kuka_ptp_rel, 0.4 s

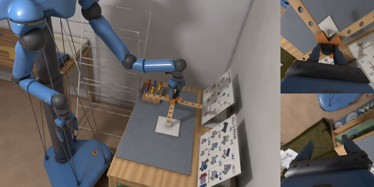R joints 8 -40 136 0 -88 0, 225 -236 973, 14 -2 -99, 14 99 0, 94. L joints 7 37 71 0 -108 -38, 639 283 1073, 1 0 -100, 52 85 1, 43. Torso joints 835. Base. Camera 927 -877 2004, -32 71 -63, 88 46 7

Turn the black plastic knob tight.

R: PTP_REL {A1 -0.09, A2 -0.04, A3 0.03, A4 -0.02, A5 0.02, A6 0.09}
L: PTP_REL {A1 0.08, A2 0.08, A3 -0.30, A4 0.20, A5 0.10, A6 47.65}
